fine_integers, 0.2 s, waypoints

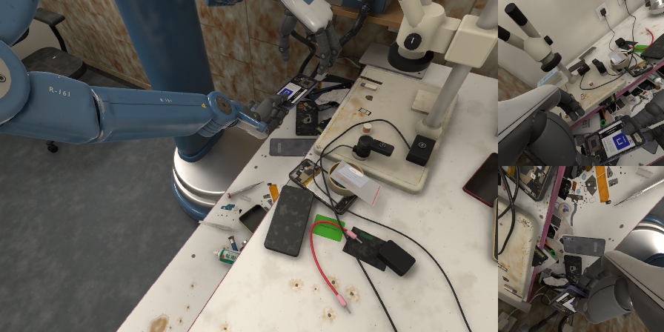R 399 -96 175, 13 99 -1, -2 -1 -100, 1, tips 21 60 175, 33 82 178, 8 83 177, -14 60 80, -31 59 72. L 417 -5 256, 0 0 -100, -100 0 0, 92, tips 21 -10 177, 33 -123 178, 9 -123 178, -14 -57 94, -31 -55 85. Camera 739 -696 797, -38 46 -80, 83 54 -9
39906,-9577,17474,-15770,1173,-810,88,2140,6008,17520,3311,8189,17788,835,8263,17653,-1425,6023,7951,-3097,5918,7215,41702,-532,25644,-22201,22202,52,9250,2138,-952,17686,3342,-12343,17804,906,-12320,17769,-1378,-5728,9363,-3053,-5545,8483

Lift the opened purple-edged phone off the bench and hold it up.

41554,-7245,19054,-15646,164,114,0,2480,8584,16399,3053,6699,17237,787,7109,17144,-1511,6183,7950,-3037,5914,7206,41718,-543,25617,-22210,22218,22,9251,2152,-930,17685,3337,-12351,17800,857,-12295,17765,-1467,-5698,9379,-2941,-5518,8472
